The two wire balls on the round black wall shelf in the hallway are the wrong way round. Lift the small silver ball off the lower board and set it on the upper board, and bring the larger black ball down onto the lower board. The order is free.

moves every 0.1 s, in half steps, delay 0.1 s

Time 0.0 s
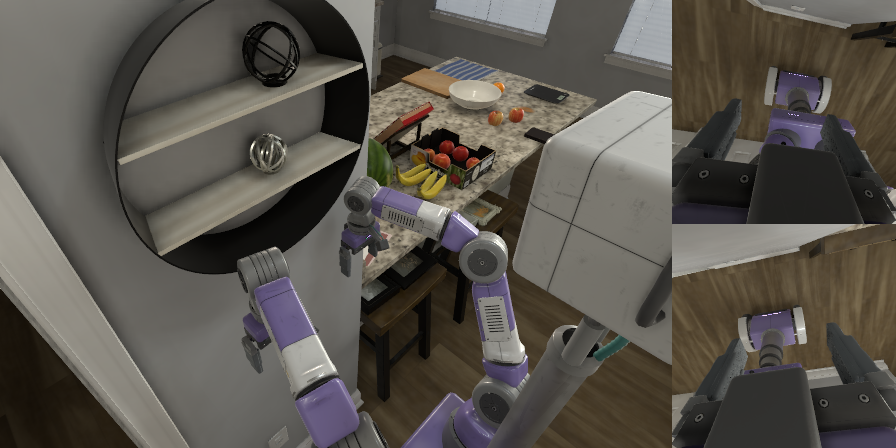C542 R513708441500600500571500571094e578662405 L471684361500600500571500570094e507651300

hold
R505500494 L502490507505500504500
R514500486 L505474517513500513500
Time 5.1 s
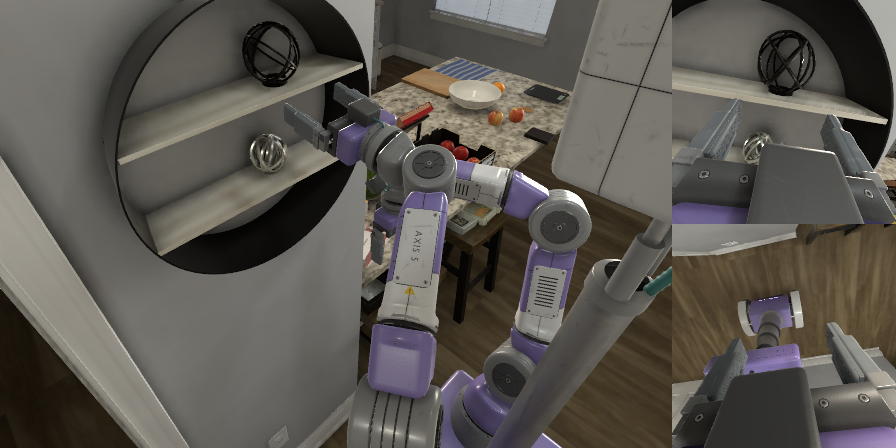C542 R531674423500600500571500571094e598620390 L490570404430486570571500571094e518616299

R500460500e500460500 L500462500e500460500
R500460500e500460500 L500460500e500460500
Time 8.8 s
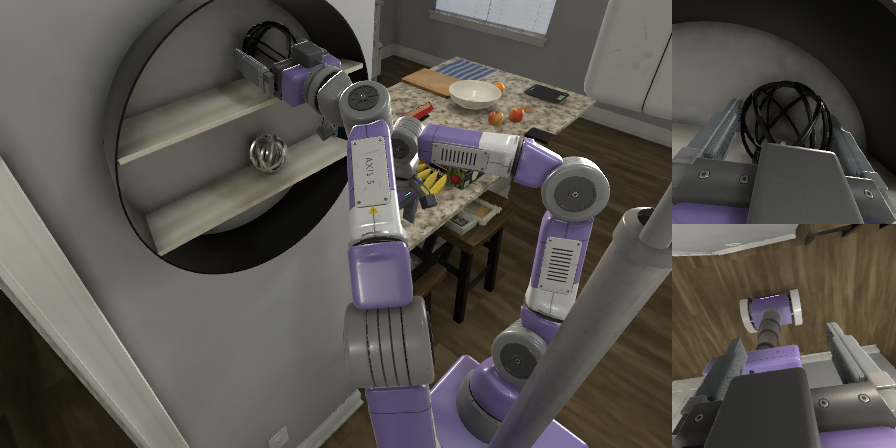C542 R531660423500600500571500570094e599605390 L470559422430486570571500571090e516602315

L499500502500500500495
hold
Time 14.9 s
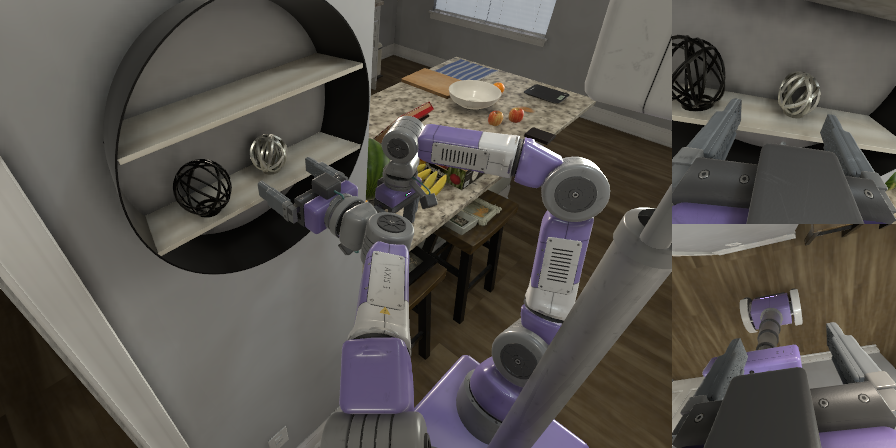C542 R531660423500600500571500571094e598605390 L478605403429500571571500571094e512603287

L486502543
R498500499 L481500526
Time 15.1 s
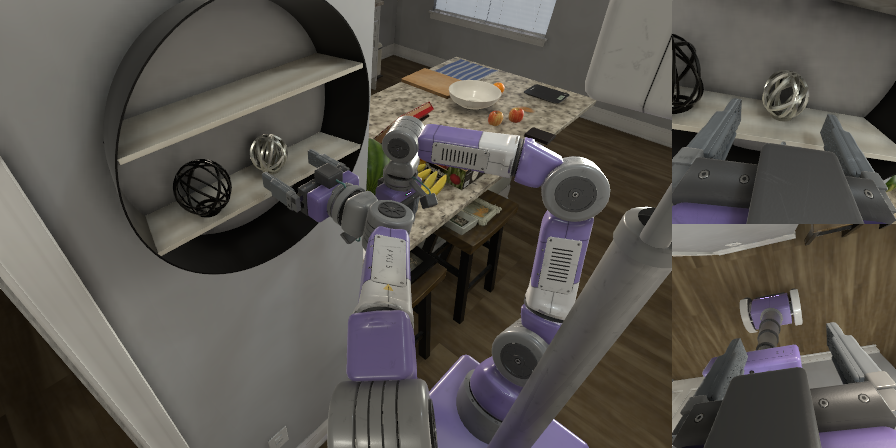C542 R531660423500600500571500570094e598605390 L477606408429500570570500571094e513602292

L487500513
L495500503
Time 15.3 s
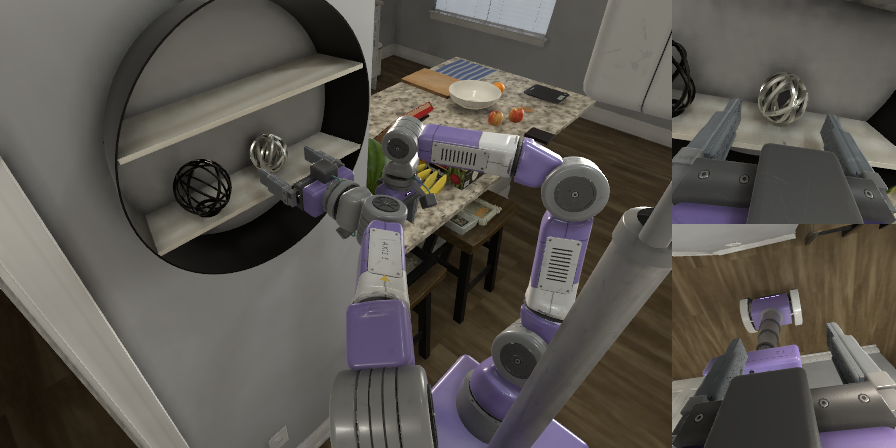C542 R531660423500600500571500570094e598605390 L475606410429500570570500571094e513602294

hold
hold
L489500507500500500495
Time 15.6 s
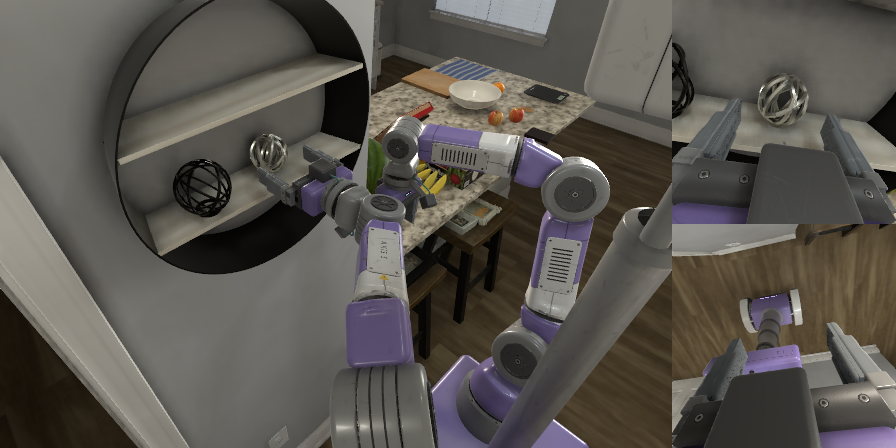C542 R531660423500600500571500570094e598605390 L475605410429500570570500571094e513602294

L477500515
L470500525
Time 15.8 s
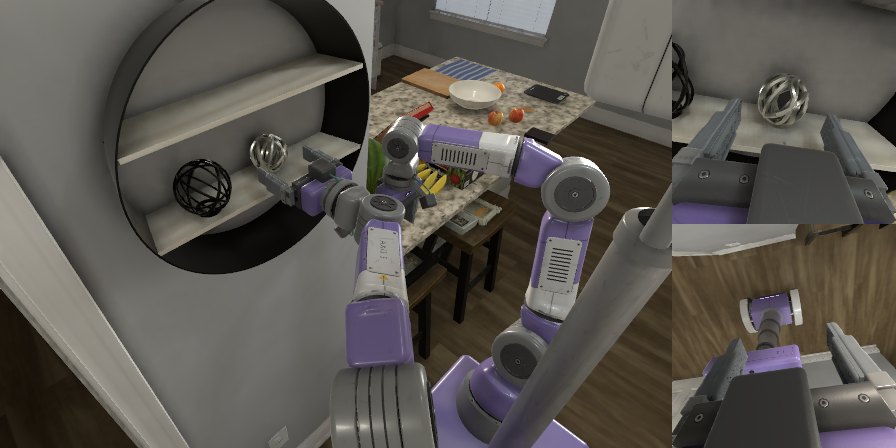C542 R531660423500600500571500570094e598605390 L473605411429500570570500571094e513602295

L466500529
L469500529
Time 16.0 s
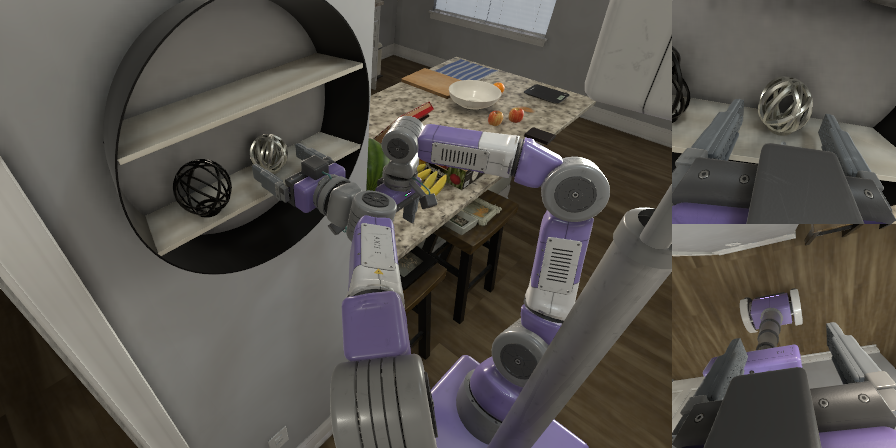C542 R531660423500600500571500571094e598605390 L470605414429500570570500571089e513601298

L474500526
L478500521
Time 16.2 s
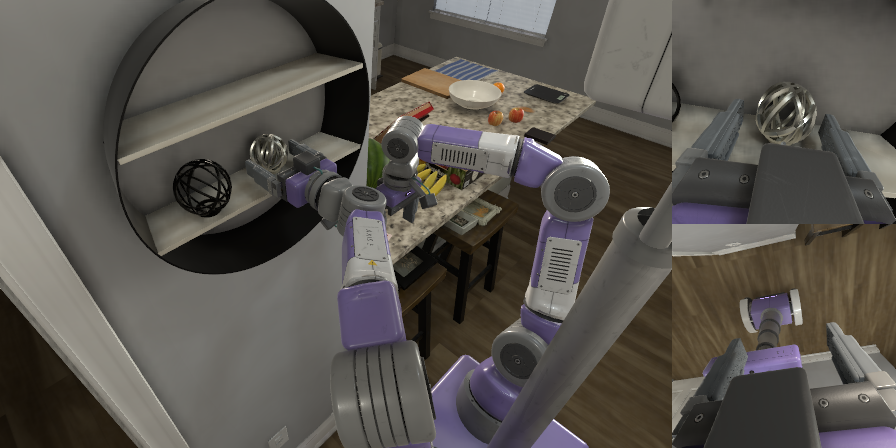C542 R531660423500600500571500570094e598605390 L467605417429500570570500571089e513601301

L483500517500500500497
L490500510500500500497
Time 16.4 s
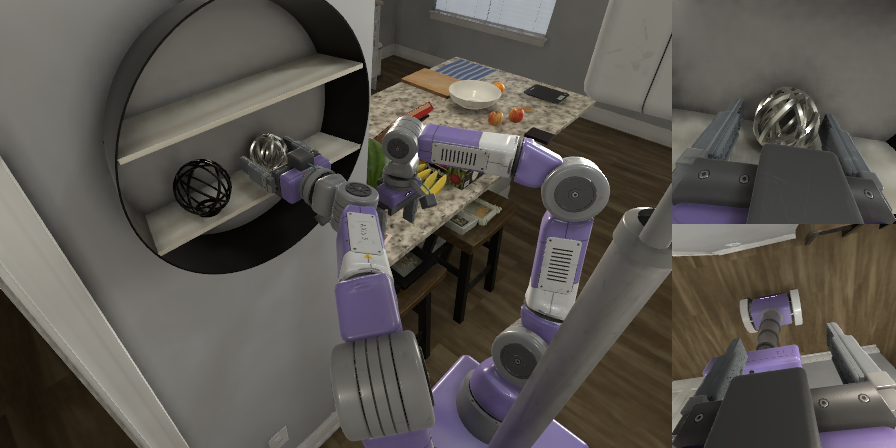C542 R531660423500600500571500571094e598605390 L465605419429500570570500571089e513602304

hold
hold
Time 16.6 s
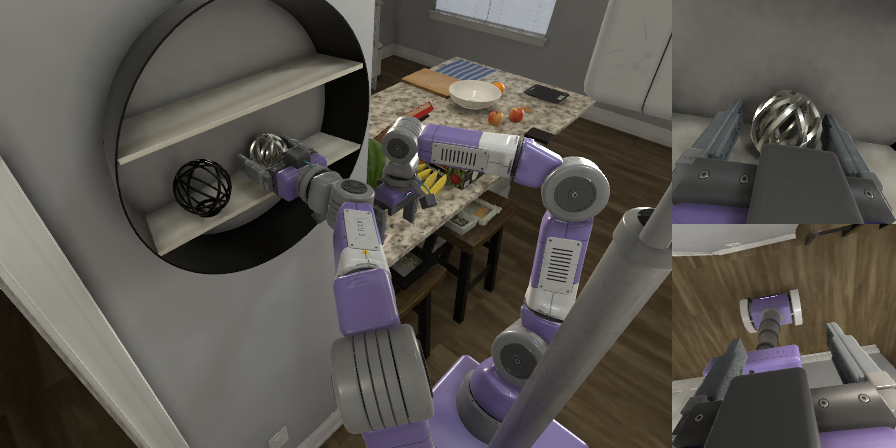C542 R531660423500600500571500570094e598605390 L464605420429500570570500571089e513602304

L501500498500500500497
hold
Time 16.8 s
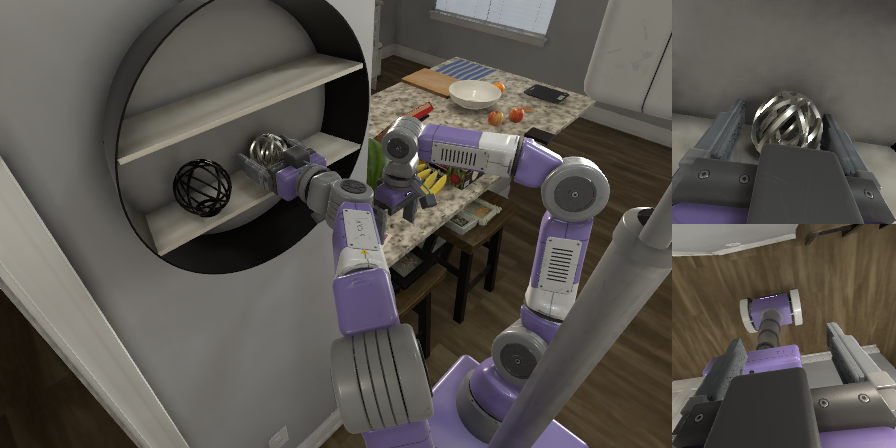C542 R531660423500600500571500570094e598605390 L464605420429500570570500571086e513602304

hold
L500500500500500500495
